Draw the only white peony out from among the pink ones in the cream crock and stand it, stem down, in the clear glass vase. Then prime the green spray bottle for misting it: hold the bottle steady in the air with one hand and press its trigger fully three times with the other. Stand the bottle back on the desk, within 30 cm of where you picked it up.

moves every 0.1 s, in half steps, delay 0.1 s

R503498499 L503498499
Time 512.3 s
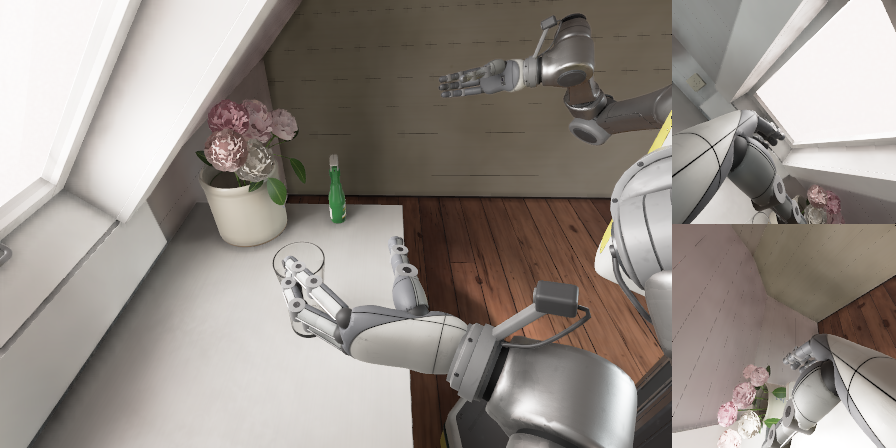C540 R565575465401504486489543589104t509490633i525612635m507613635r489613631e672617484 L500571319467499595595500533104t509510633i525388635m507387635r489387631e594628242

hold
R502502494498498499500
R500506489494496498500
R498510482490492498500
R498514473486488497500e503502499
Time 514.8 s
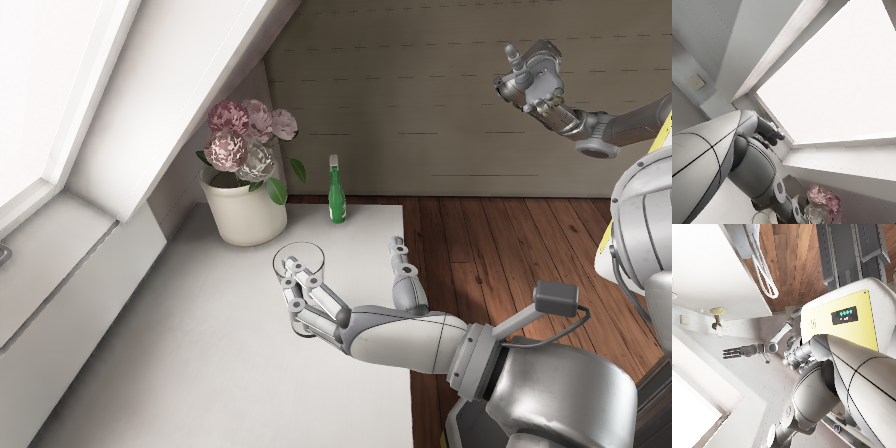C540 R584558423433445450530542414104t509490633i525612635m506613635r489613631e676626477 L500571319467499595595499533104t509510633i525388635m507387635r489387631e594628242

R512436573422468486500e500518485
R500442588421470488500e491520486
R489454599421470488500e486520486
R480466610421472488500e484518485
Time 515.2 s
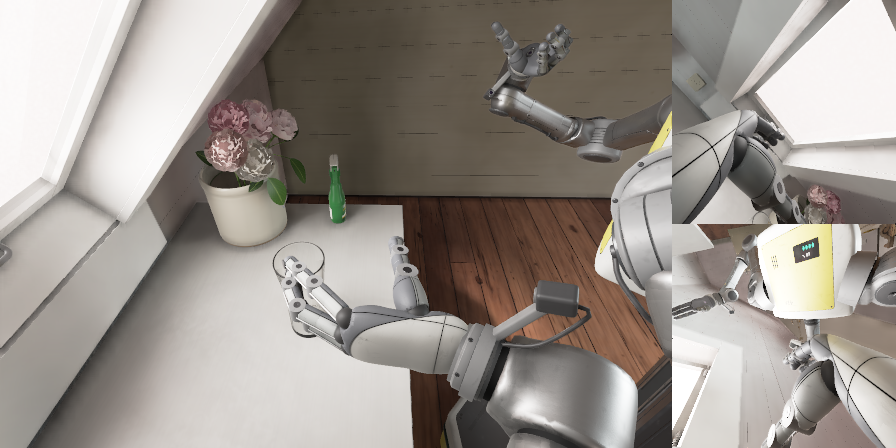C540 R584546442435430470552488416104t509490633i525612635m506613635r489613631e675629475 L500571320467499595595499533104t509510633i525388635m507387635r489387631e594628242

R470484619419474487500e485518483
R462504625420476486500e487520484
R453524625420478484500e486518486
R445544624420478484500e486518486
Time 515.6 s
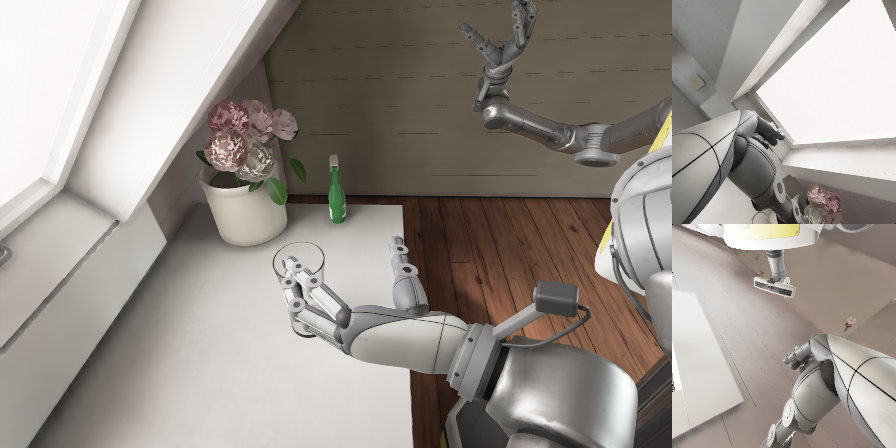C540 R575546469430429497562441448104t509490633i525612635m506613635r489613631e672631473 L500571319467499595595499533104t509510633i525388635m507387635r489387631e594628242

R439564618421478482500e485518483
R435582606422480480500e487518484
R433598594424482479500e489516485
R434610580426482480500e489516485
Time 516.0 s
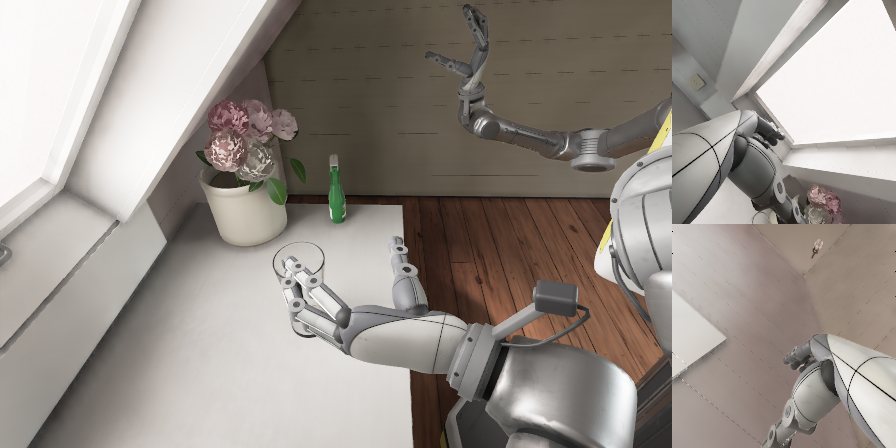C540 R559566495418447522555417504104t509490633i525612635m506613635r489613631e670634471 L500571319467499595595499533104t509510633i525388635m507387635r489387631e594628242

R436620565428482480500e491514486
R438626549431482479500e490512487
R442630533433484478500e492512488
R447632520436484477500e493510491
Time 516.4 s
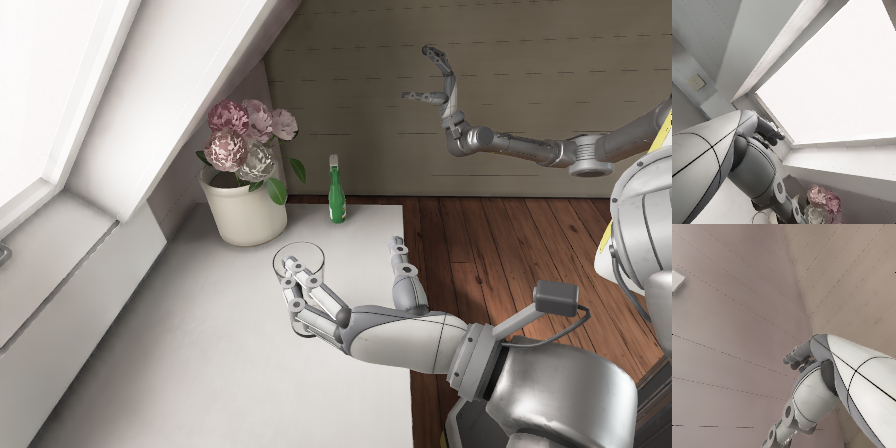C540 R545594504409473530540423551104t509490633i525612635m506613635r489613631e667636468 L500571319467499595595499533104t509510633i525388635m507387635r489387631e594628242

R450630506439484480500e493508491
R457624494443484482500e492506493
R464618484445484481500e494506493
R469610475449486482500e495504496
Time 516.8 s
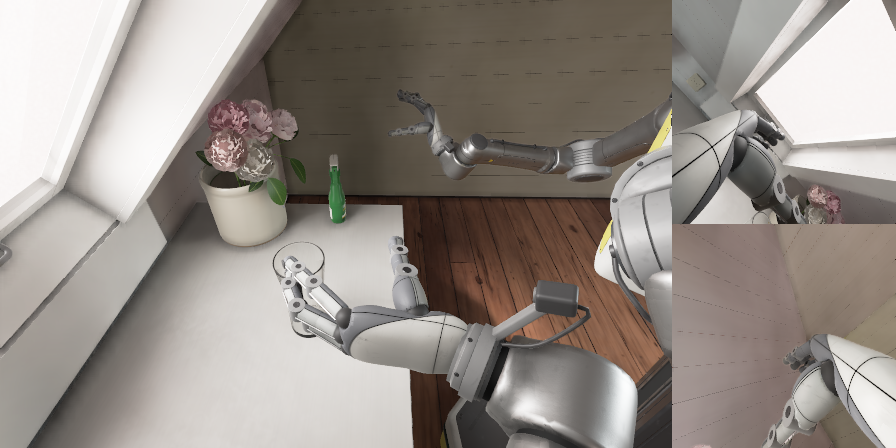C540 R536621503403496525523447582104t509490633i525612635m506613635r489613631e665638466 L500571319467499595595499533104t509510633i525388635m507387635r489387631e594628242

R473600470453488484500
R477592465456488485500
R482582463460488487500
R487572463464488488500
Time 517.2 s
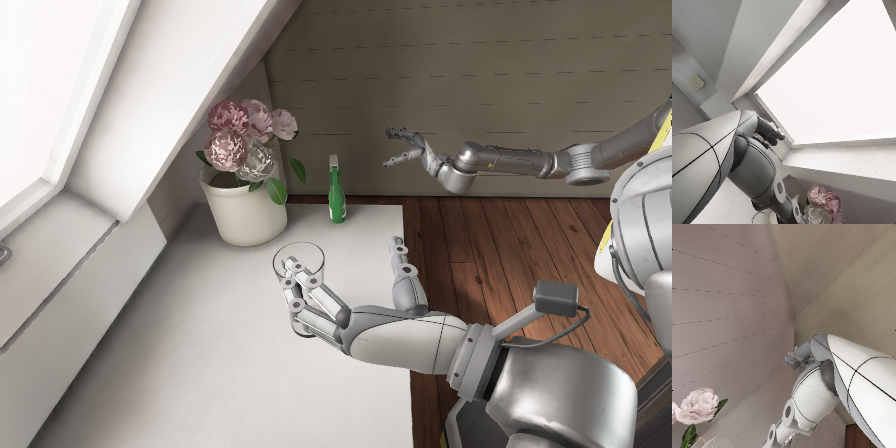C540 R531639496402510517513470595104t509490633i525612635m506613635r489613631e664640464 L500571319467499595595499533104t509510633i525388635m507387635r489387631e594628242

R490562464468490489500
R492552465471492491500
R493544467475492492500
R496536473481494493500
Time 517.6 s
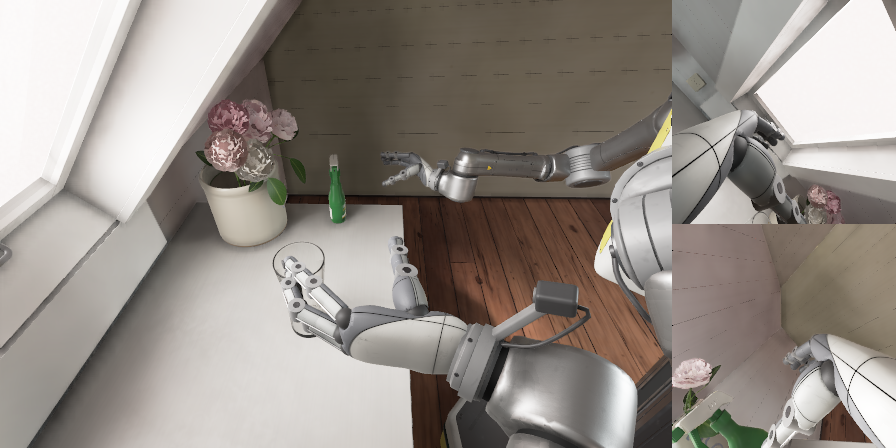C540 R529651488402519507506491599104t509490633i525612635m506613635r489613631e663640464 L500571319467499595595499533104t509510633i525388635m507387635r489387631e594628242

R498526478485496494500
R500518483489496496500
R501512487493496497500
R502506494496498499500
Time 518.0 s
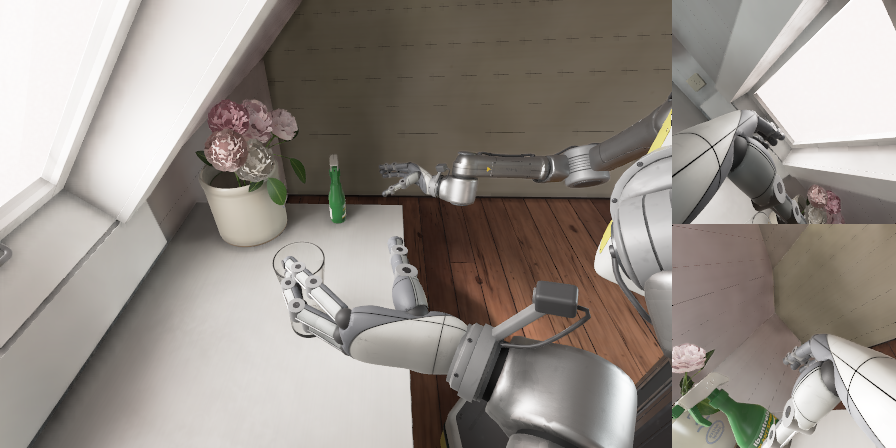C540 R528656484403522503503499600104t509490633i525612635m506613635r489613631e663640464 L500571319467499595595499533104t509510633i525388635m507387635r489387631e594628242

hold
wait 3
R503496499
hold
R504496500
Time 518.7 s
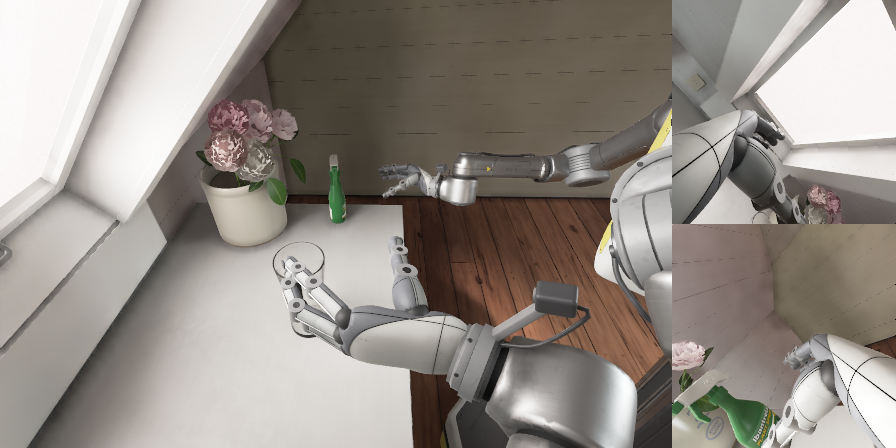C540 R528656484403523503503500600104t509490633i525612635m506613635r489613631e663640464 L500571319467499595595499533104t509510633i525388635m507387635r489387631e594628242

hold
hold
hold
L484492513494504498500
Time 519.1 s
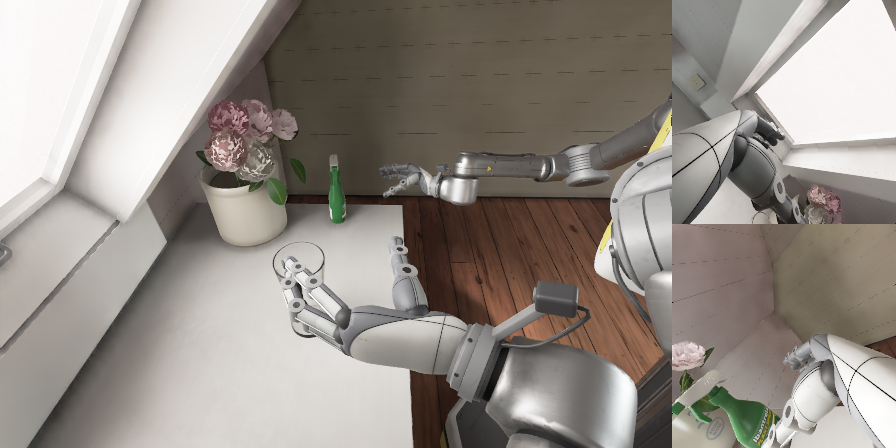C540 R529656484403523503503500600104t509490633i525612635m506613635r489613631e663640464 L500571319467499595595499533104t509510633i525388635m507387635r489387631e594628242

L461484528486510497500
L438478542479518494500
L425474554474520490500
L421472564471520491500
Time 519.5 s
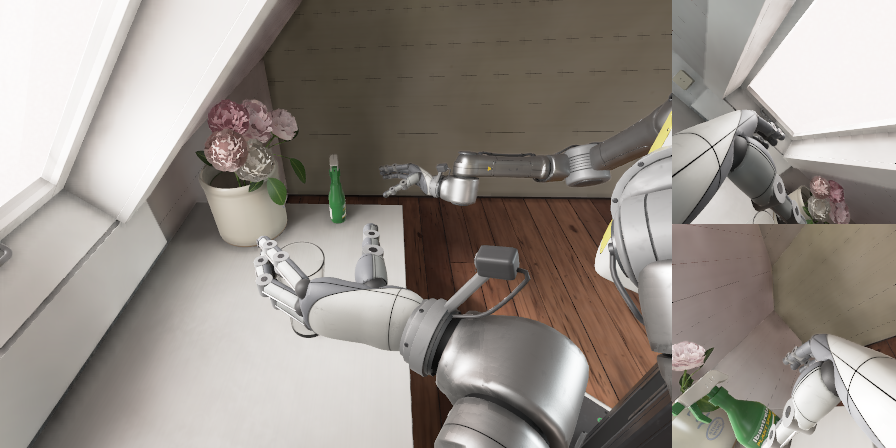C540 R528656484403523503503499600104t509490633i525612635m506613635r489613631e663640464 L486567330481516597598498520104t509510633i525388635m507387635r489387631e569615234

R502498501 L425476571471518491500
L437488583475514492500
L452502591480508492500e382404520
L471520596483500493500
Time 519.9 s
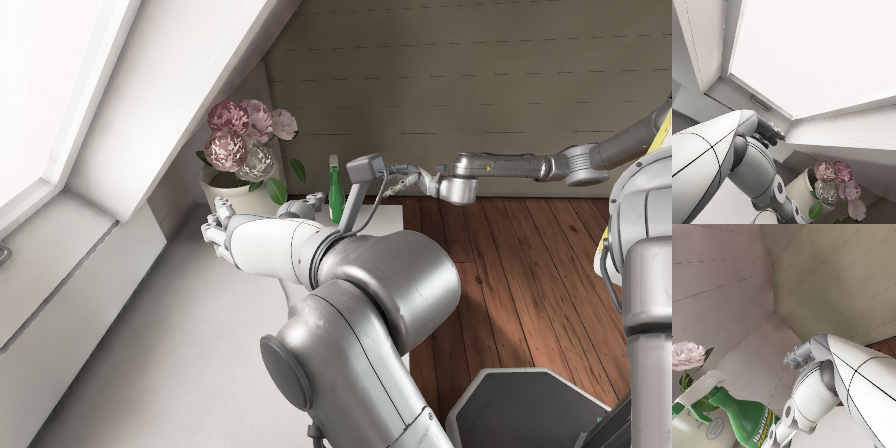C540 R528656484403523503503500600104t509490633i525612635m506613635r489613631e663640464 L474566345491531595599495511104t509510633i525388635m507387635r489387631e540594235

L490532597487492495500
L504542598493488497500
L513546598494486498500
L516548596494486498500e409452572
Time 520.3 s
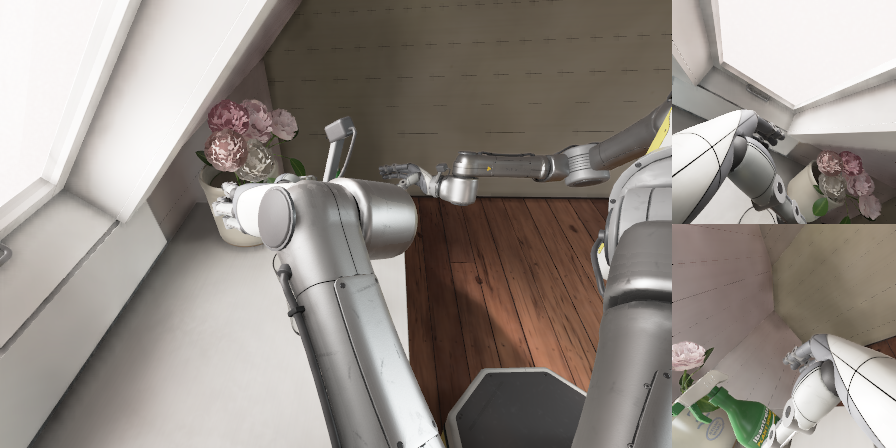C540 R528656484403523503503500600104t509490633i525612635m506613635r489613631e663640464 L472575365486538592598492518104t509510633i525388635m506387635r489387631e522582244

L516548596496486499500e407454584
L514546591496486499500e410468593
L513544587496486499500e416518609
L514544589494488498500e424560627
